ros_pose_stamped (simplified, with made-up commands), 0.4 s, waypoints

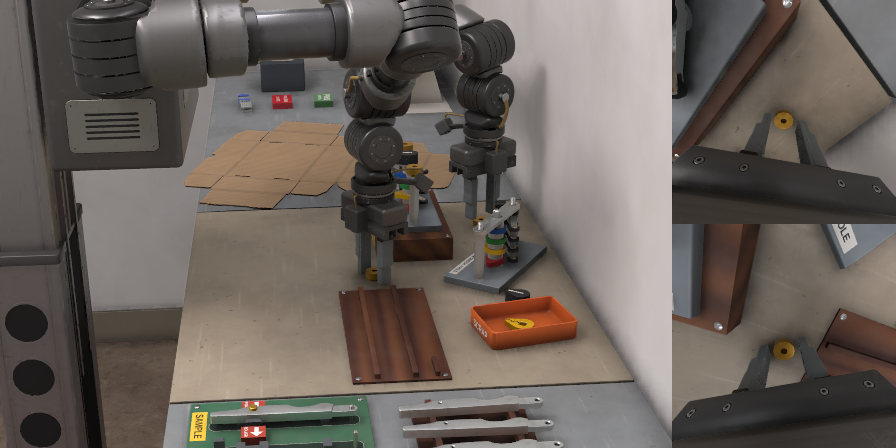R 401 -3 15, 0 0 -100, 54 -84 0, 40. L 604 198 33, 0 0 -100, 86 50 0, 35. Base. Camera 269 -1597 730, 4 93 -37, 100 -5 -2
right_pose: {position: {x: 0.4013, y: -0.0034, z: 0.0154}, orientation: {x: 0.959, y: 0.283, z: 0.000, w: 0.001}}
right_gripper: {position: 0.0398}
left_pose: {position: {x: 0.6043, y: 0.1980, z: 0.0335}, orientation: {x: -0.498, y: -0.867, z: 0.001, w: 0.001}}
left_gripper: {position: 0.0349}
base: {forward: 0.0000, left: 0.0000, turn_left: 0.000}

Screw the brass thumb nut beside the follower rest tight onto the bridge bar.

right_pose: {position: {x: 0.4012, y: -0.0035, z: 0.0154}, orientation: {x: 0.959, y: 0.283, z: 0.000, w: 0.001}}
right_gripper: {position: 0.0198}
left_pose: {position: {x: 0.6043, y: 0.1974, z: 0.0332}, orientation: {x: -0.499, y: -0.867, z: 0.001, w: 0.001}}
base: {forward: -0.0001, left: 0.0000, turn_left: 0.000}
